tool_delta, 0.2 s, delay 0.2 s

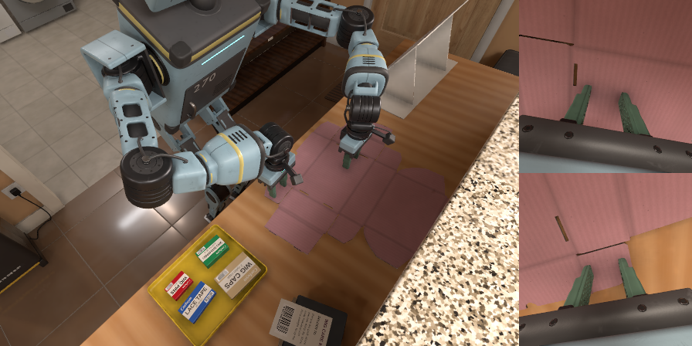R 1 775 514, 1 100 -1, -65 0 -76, 39. L 232 775 610, 0 100 -1, -66 -1 -75, 42. Base. Camera 1590, -6 80 59, 100 7 0

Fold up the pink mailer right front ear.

R488494500500499503501 L500500507499500500499 B500500500
